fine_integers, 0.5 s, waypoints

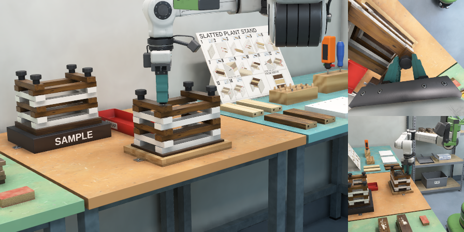R 710 109 977, 0 0 -100, -84 54 0, 30. Base. Camera -577 856 1280, 83 -50 -23, -52 -85 -3
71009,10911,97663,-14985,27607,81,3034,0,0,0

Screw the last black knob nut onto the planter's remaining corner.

71029,10915,97627,-9114,30091,13,0,3,1,0
